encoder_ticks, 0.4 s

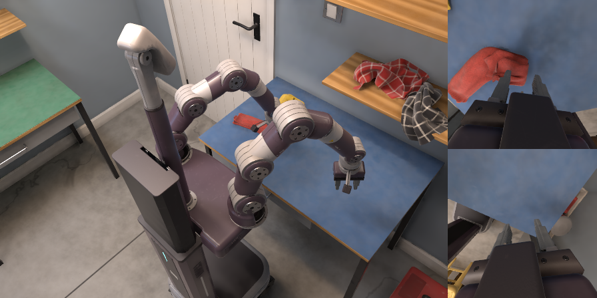R joints 31 10 20 111 8 33 -77, 378 -363 952, 14 1 -99, 63 -78 8, 50. L joints -22 39 20 92 -15 23 -1, 479 39 818, 15 5 -99, -59 -80 -13, 47. Torso joints 661. Base. Camera -384 -659 2066, 41 50 -76, 70 -71 -9
2404,2161,2274,3311,2140,2421,1172,50,1792,2493,2276,3092,1878,2306,2040,47,661,0,0,2048

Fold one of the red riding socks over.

2405,2161,2274,3311,2141,2421,1170,50,1783,2496,2284,3090,1852,2299,2073,50,661,0,0,2048
